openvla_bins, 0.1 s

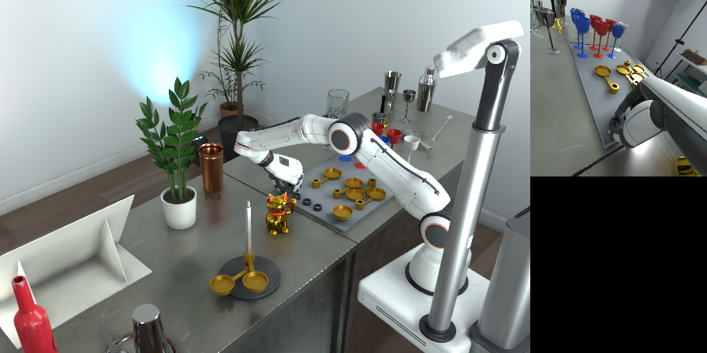R 81 42 1990, 1 66 76, 100 -2 0, 11, tips 22 42 176, 22 88 178, 9 62 97, -13 57 87, -30 57 78. Base. Camera 1115, 0 -85 -53

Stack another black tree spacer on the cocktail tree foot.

128 120 120 128 125 126 0 128 128 128 128 128 128 128 128 127 128 128 127 128 128 127 128 128 128
